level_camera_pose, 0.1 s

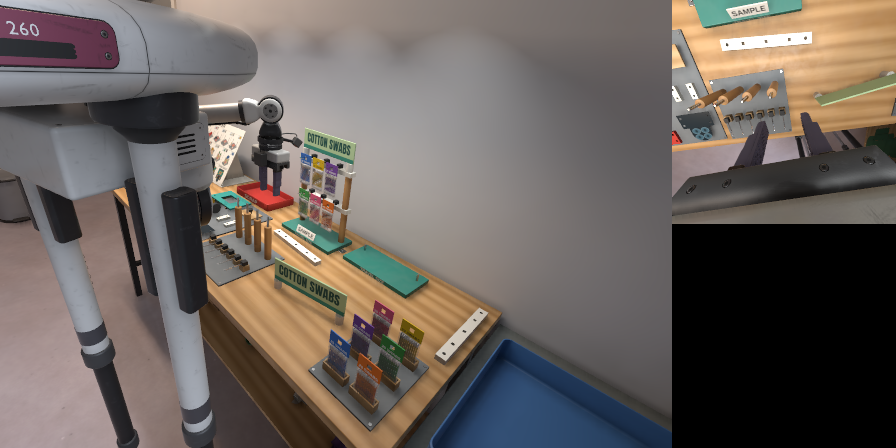R -159 358 901, 0 100 -1, 77 -1 -64, 46. Base. Camera 1404, 4 45 89, 100 -10 0
R460589475500600499577499436046 B500500500

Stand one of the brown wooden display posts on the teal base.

R458601479500600500573500432046
